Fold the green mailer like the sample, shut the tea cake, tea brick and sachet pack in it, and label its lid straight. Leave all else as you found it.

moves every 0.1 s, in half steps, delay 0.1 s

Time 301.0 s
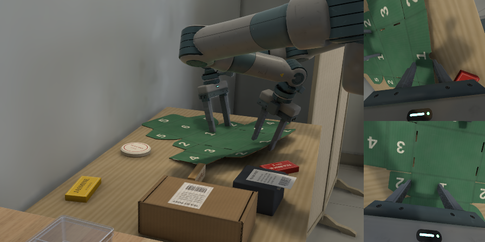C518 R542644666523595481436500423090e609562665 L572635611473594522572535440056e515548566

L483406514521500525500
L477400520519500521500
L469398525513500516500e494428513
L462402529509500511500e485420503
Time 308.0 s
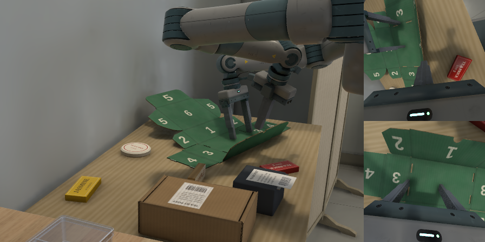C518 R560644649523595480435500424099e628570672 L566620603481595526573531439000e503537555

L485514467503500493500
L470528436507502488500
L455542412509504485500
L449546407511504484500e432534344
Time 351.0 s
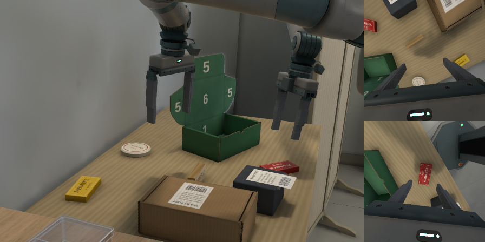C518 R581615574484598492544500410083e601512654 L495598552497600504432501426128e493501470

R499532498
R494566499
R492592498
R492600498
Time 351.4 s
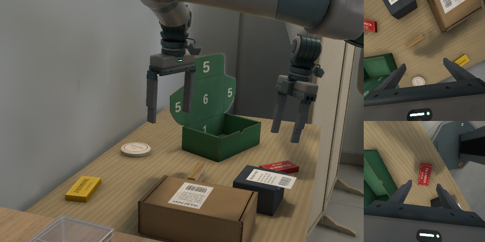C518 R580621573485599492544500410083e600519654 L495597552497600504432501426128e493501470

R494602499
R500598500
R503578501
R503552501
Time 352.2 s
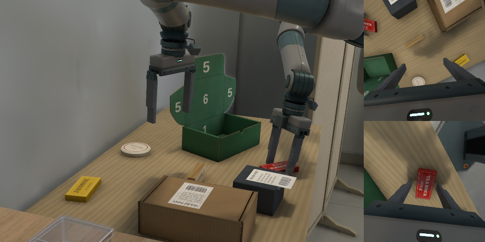C518 R579644573484598492545500410083e601537652 L495597552497600504432501426128e493501470

hold
R503498501500502500497
hold
R503498501500500500497
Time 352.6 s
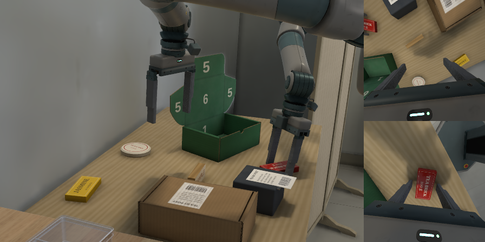C518 R579644573484598492544500410080e601538652 L495597552497600504432501426128e493501470

Re496492498
R502498499500500500497
R502498499
R502498499500500500497
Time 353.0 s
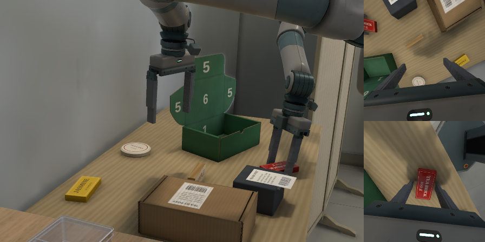C518 R579644573485599492544500410074e600537652 L495597552497600504432501426128e493501470

hold
R503498501500500500497
hold
R503498501500500500497
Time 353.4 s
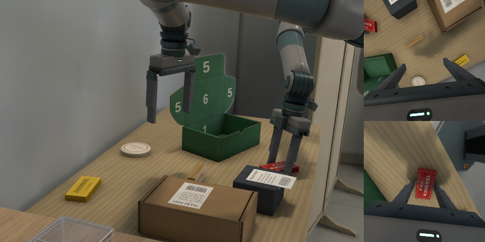C518 R579644573485599492544500410068e600537652 L495597552497600504432501426128e493501470

hold
R503500501501500502497
hold
R503500501500500500497
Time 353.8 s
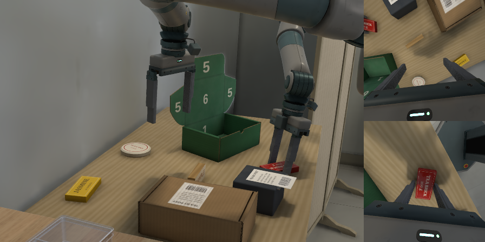C518 R579644573485599493544500410062e600537652 L495597552497600504432501426128e493501470

R502498499
R502498499500500500497
hold
R503498501500500500497
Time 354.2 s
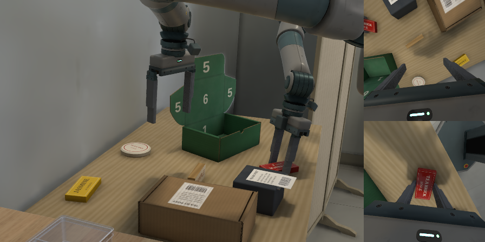C518 R579644573485599493544500410056e600537651 L495597552497600504432501426128e493501470

hold
R503498501500500500497
hold
R503496501
R503482501
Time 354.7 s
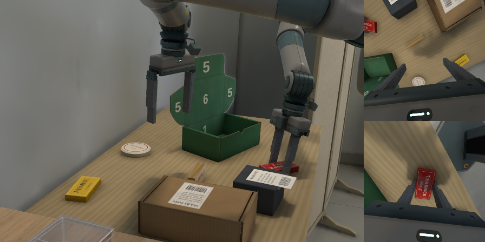C518 R579644573485599493544500410055e600537652 L495597552497600504432501426128e493501470

R502460499
R502424499
R502394499
R503374501
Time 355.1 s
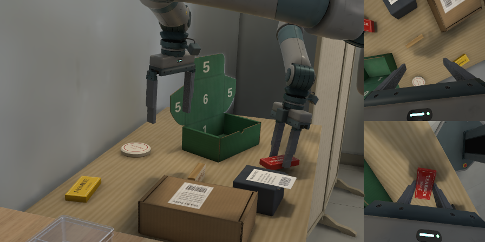C518 R579634573485599493544500410055e599529652 L495597552497600504432501426128e493501470

R504374500
R504408500
hold
hold
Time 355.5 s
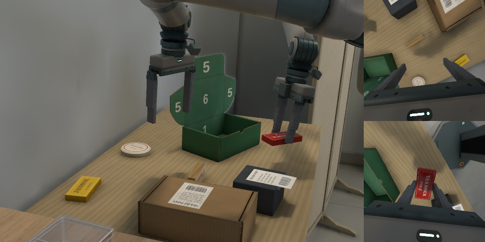C518 R579618573485599493544500410055e600516653 L495597552497600504432501426128e493501470

hold
hold
hold
R508498545498516501500e538494533 L481512529
R513496589498532501500e573488562 L458526560
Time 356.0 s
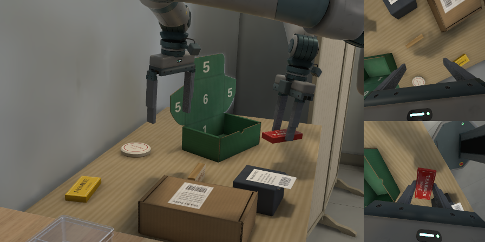C518 R579617573485599493544500410055e600514653 L495597552497600504432501426128e493501470

R517496625498544501500 L441538586
R518498638500548500500 L436542596
R519498640500548500500 L435544595
R519496636503548501500 L434544593
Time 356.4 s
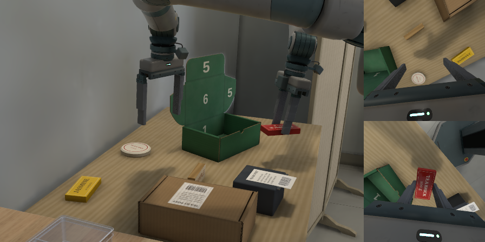C518 R581617593483598496521499402055e619512669 L485604566497600503432500426128e490505487

R520496635503548501500 L433542591e500540607
R520496635502550499500 L434542593e506540608
R520496637500550500500 L440538598503500505500
R518496638500550500500e609488536 L451532608505500508500
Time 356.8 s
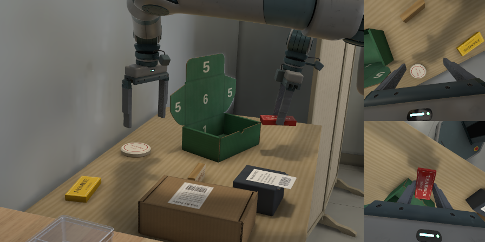C518 R583617613483599501497500400055e634511676 L475611579498600503432501426128e490510499

R520496637501548502500e601490527 L471522617511500514500
R520496637501548502500e595492522 L490510616517498520500
R520496637503548501500e601516523 L500502585
R520496635502550499500e593528518 L503498546509500511500
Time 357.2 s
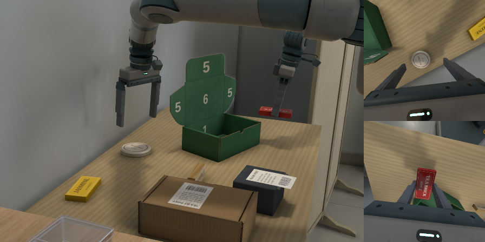C518 R586617636483598505469500405055e653509682 L468615598492599508432500426128e493515515

R517496625502550499500e575522513
R503496608500548500500e545510507 L501498502
R472498563500538500500e487504499
R442498516502526499500
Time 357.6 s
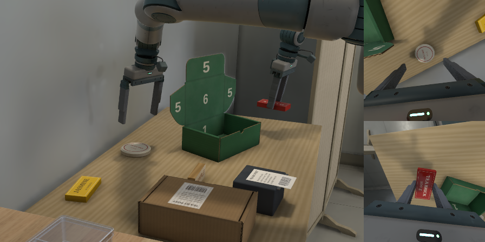C518 R588616658486599509443500418055e666512685 L469615604487599511433500426128e494515519

R415500464503514501500
R401498431
R397500412e364508467
R398500404
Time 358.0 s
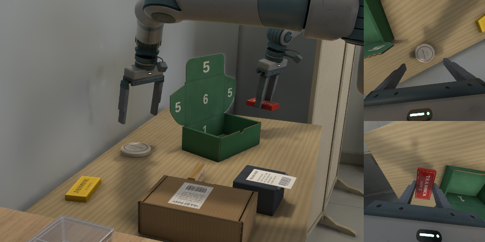C518 R574617655487599512434500425055e648513681 L468616604487599512433500426128e494515519

R396500403500500500500
R399504406
R403522427
R415546453
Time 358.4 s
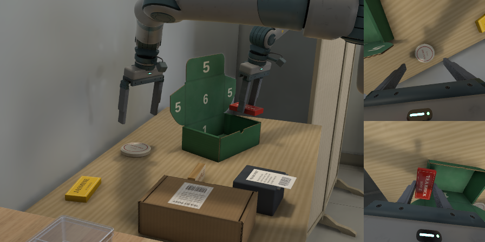C518 R559617641488599512434501425055e631514675 L468615604487598512432500426128e494515519

R442568476
R471584488e460558476
R493592497
R502590499
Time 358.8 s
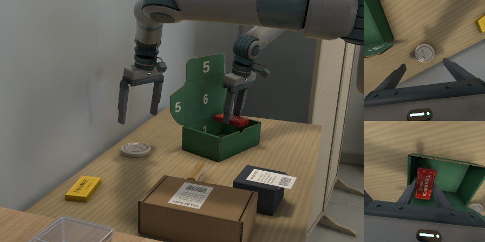C518 R547629635488599512434501425055e618525668 L468616604487598512432500426128e494515519

R504574500
R503552501
R501532502
R502518499501500502509
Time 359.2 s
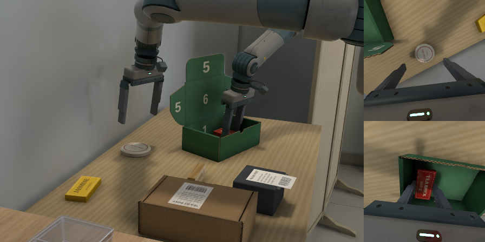C518 R547641635488599512434501425055e617531667 L468615604487598512432500426128e494515519

hold
hold
R504500500500500500500
R504492500
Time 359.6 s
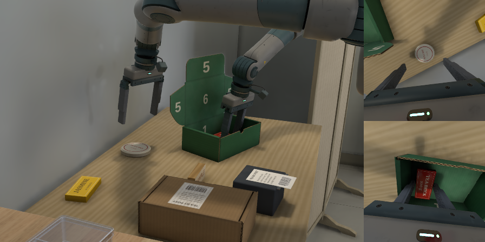C518 R547643635487598512434500425064e617533667 L468615604487598512432500426128e494515519

R507456496
R512414492
R519384492
R529376500
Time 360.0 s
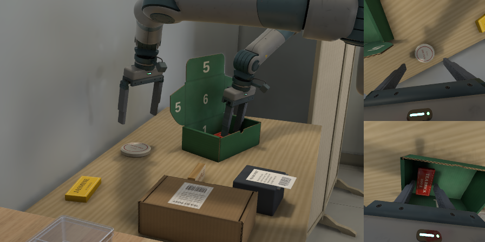C518 R548632634487598512434500425064e619526669 L468616604487599512432500426128e494515519

R546390520
R565412546e575436539
R581444569e596454545
R589470586e609472546
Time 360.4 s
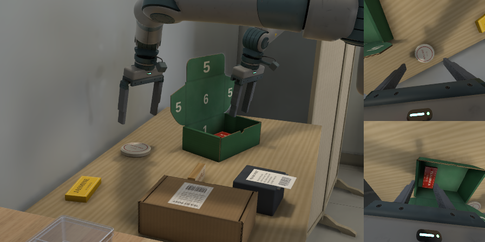C518 R556618638487598512434500425064e626516673 L468615604487599512432500426128e494515519

R593488592e614488543
R592496595e615492538
R592498595e616496532
R592498595e617498527
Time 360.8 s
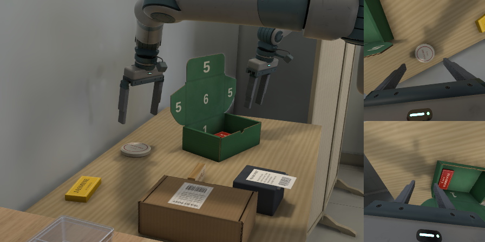C518 R572615656487598512434500425064e650512682 L469615604487599512432500426128e494515519

R595498596e618498521
R589498590e606496513
R565498563e574500507
hold
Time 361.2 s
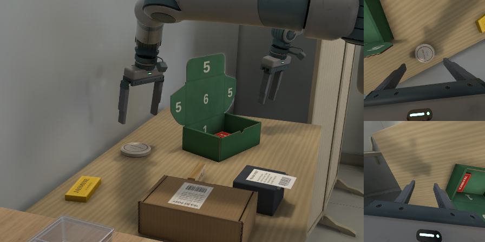C518 R585615670487598512434500425064e665512685 L469615604487598512432500426128e494515519

R511496510
hold
hold
hold
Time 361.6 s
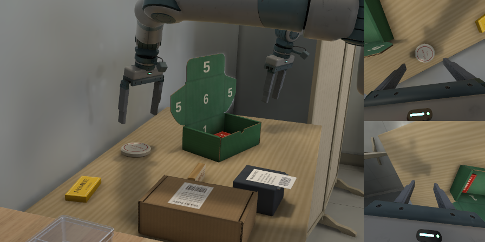C518 R588615672487598512434500425064e671512685 L468615604487599512432500426128e494515519

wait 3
R501496497
hold
hold
R501498497 L499530498
L497564499
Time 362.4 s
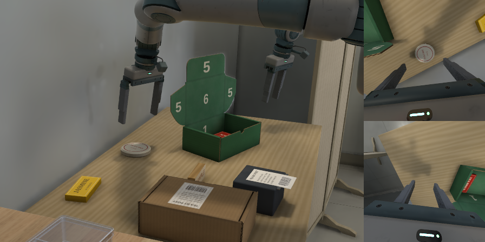C518 R588615672487598512434500425064e671511685 L469615604487598512432500426128e494515519

L496592500
L496600500
L494600499
L498594497e515566526
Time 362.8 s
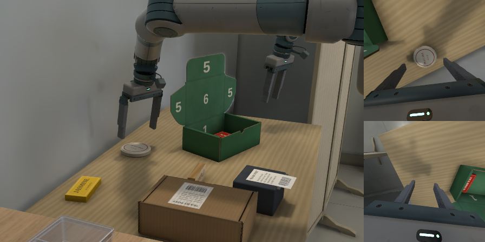C518 R588615672487598512434500425064e670512685 L468630604488599511433500426128e495524522

L501576497e515552526
L502552499
L502528499
L502514499
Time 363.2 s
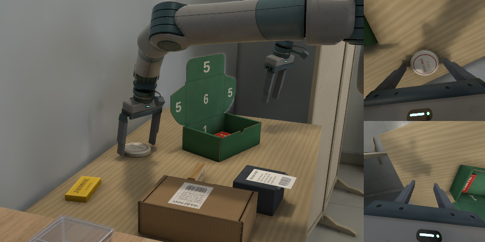C518 R588615672487598512434500425064e670511685 L467643604487599511432500426128e496532525

hold
hold
hold
L501498497500500500497
hold
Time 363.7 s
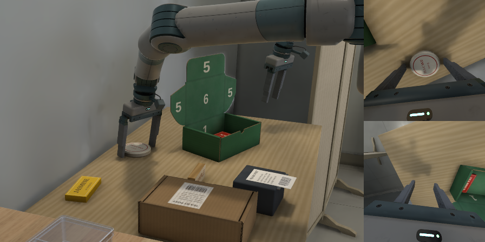C518 R588615672487598512434500425064e670511685 L467644604487598512432500426128e497534526

L502498499500500500497
hold
L502496499501500502497
hold
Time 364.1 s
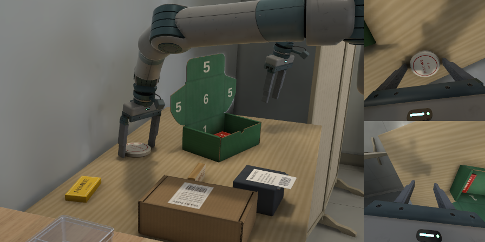C518 R588615672487598512434500425064e670511685 L467644604487599512432500426122e497534526

L501496497500500500497
L501498497
L501498497500500500497
hold
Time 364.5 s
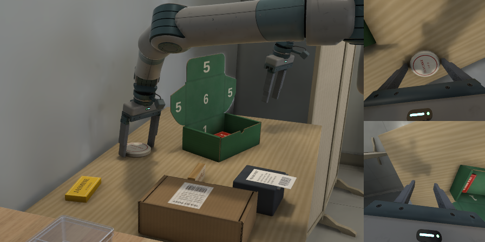C518 R588615672487598512434500425064e670511685 L467644604487598512432500426116e497534526

L501498497500500500497
hold
L502498499500500500497
hold
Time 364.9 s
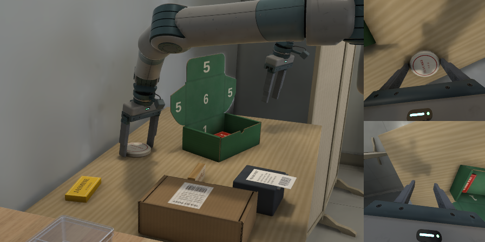C518 R588615672487598512434500425064e670511685 L467644604487599511432500426107e497534526

L502498499500500500497
hold
L502498496500500500497
hold
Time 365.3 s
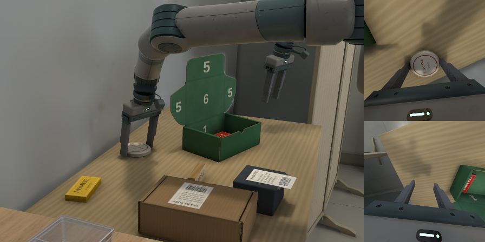C518 R588615672487598512434500425064e670511685 L467644604487599511432500426101e497534526

L501498497501500502497
hold
L502498499500500500497
hold
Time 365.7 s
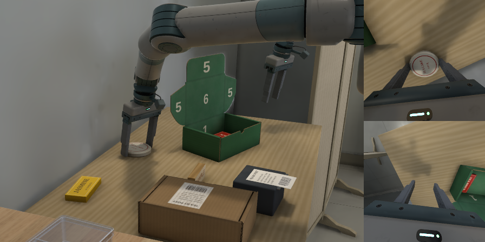C518 R588615672487598512434500425064e670511685 L467644604487598512432500426099e497534526

L502488499
L501472497
L501440497
L501406497
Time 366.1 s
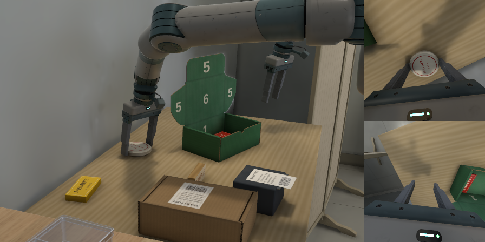C518 R588615672487598512434500425064e670511685 L467643604487599511432500426099e497533525

L502380499
L501368497
L503388498
L502428496
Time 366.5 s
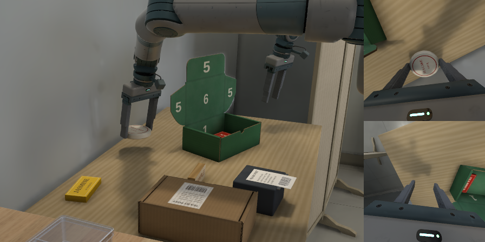C518 R588615672487598512434500425064e670511685 L467626604487598512432500426099e494522521

hold
hold
hold
L502498499
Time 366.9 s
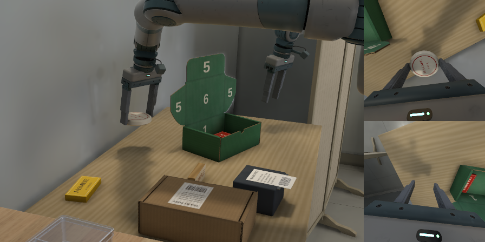C518 R588615672487598512434500425064e670511685 L467617604487599511432500426099e494517519

L502496492
L501494457
L502492418500498500500e483482430
L523492395e481472408
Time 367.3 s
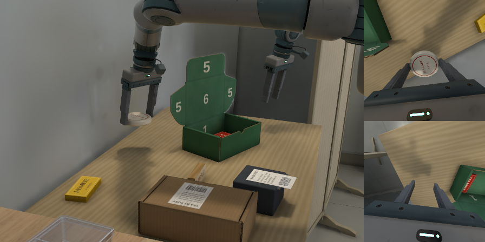C518 R588615673487598512434500425064e670511685 L467617601487599511432499426099e493517518

L552492393502498499500e484468405
L583496403
L599496414500498500500
L610498427
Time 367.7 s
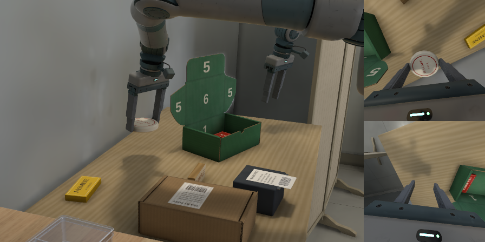C518 R588615672487598512434500425064e671511685 L476616584487598512433500426099e491511502

L614498441
L616500473
L616500510e504494543
L610500548
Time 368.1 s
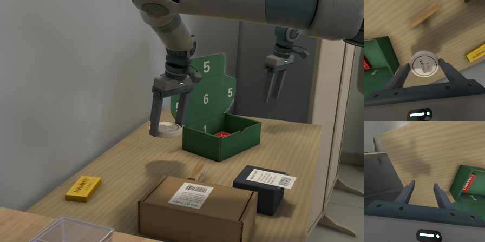C518 R588615672487598512434500425064e670512685 L494616576486598512434500425099e490509494

L601500575499500498500
L596500590
L592500595
L591500596e532506620
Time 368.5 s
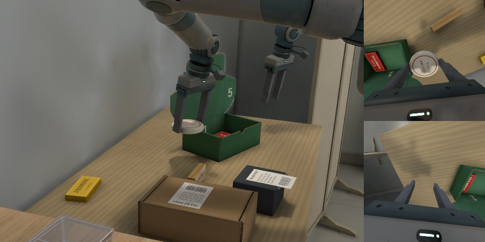C518 R588615672487598512434500425064e670512685 L511617589486598511434499425099e492509509

L590500594
L588498596
L582502594
L564522587
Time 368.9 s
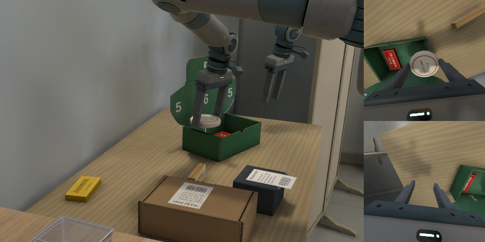C518 R588615672487598512434500425064e671512685 L527617607487599511434499425099e500511533

L538546578
L518570550
L506584524
L502592506e514566522
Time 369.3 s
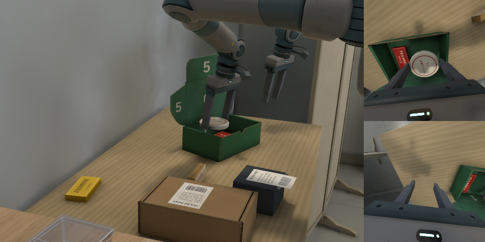C518 R588615673487598512434500425064e671512685 L532627618487599511434499425099e505520544

L501592497e511566514
L501574497e511550514
L500554496e509540511
L499530498e505526504
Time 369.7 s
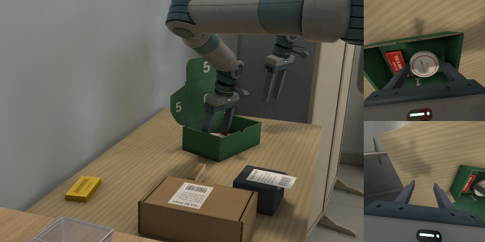C518 R588615672487598512434500425064e670511685 L532640617487599511434500425099e506527546

L499516498501500502509
hold
hold
hold
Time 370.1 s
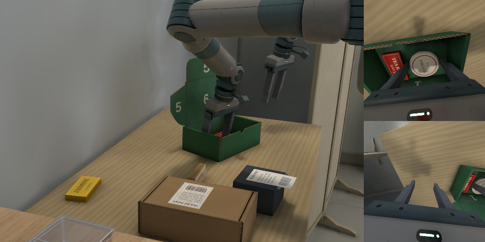C518 R588615672487598512434500425064e670511685 L532643618486598511434500425108e507530547

R501498497
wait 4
L500498496
hold
hold
hold
L506452494
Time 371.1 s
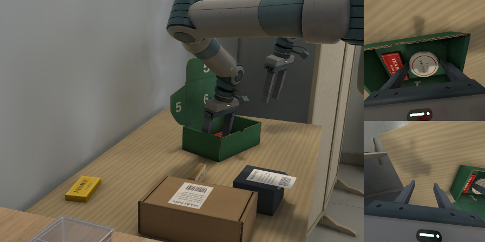C518 R588615672487598512434500425064e670511685 L532643617486598511434499425108e507530547

L508406487
L506372480
L500368467499498498500
L486394457499486498500e477426458
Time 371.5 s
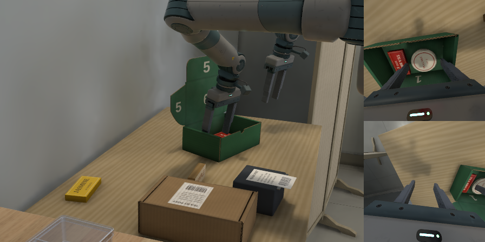C518 R588615672487598512434500425064e670511685 L532629616486598512434500425108e504518543

L471422447499472498500e478446455
L457456437500460500500e475466447
L445476430500454500500e473482439
L439488425500450500500e471490433
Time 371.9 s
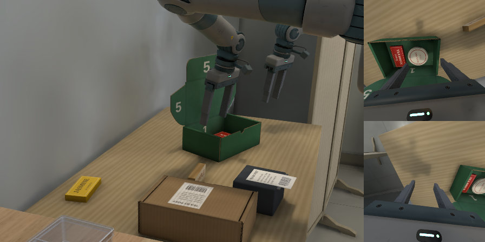C518 R588615672487598512434500425064e670511685 L528616607485598509447500415108e500511533

L436492420500450500500e472496430
L433496419500450500500e473498429
L433498419500450500500
L432498420500450500500
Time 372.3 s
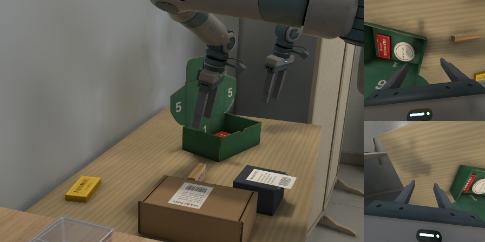C518 R588615672487598512434500425064e671512685 L517615594483598505473500404108e495510521

L432498418500450500500
L432498418500452500500
L432498420500452500500
L431498423498452501500e488496434
